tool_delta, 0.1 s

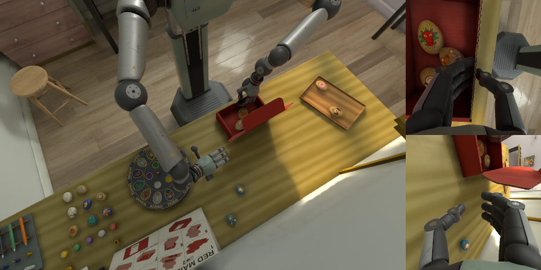R 49 873 210, 65 56 52, 57 -81 16, 30, tips 0 -25 145, 23 23 147, 0 23 146, -23 23 147. L 169 924 517, -27 95 -16, -50 0 86, 0, tips 0 10 145, 23 -6 147, 0 -6 146, -23 -6 146. Base. Camera 976, -3 94 34, 100 4 0

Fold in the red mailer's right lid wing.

R501501501t500500500i500500500m500500500r500500500 L500500500500500500501t500484492i500511495m500508497r500507497 B500500500
